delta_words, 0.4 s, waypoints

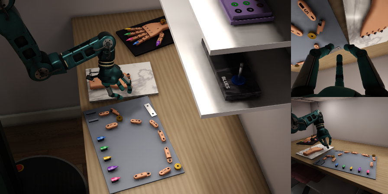R -86 1293 1286, 42 90 10, 53 -33 78, 31, tips 0 -27 158, 20 11 158, -19 11 158. Base. Camera 1389, 0 72 70, 100 0 0

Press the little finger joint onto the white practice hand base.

R right 0 open 117t500419478i573542481m427542481 B500500500
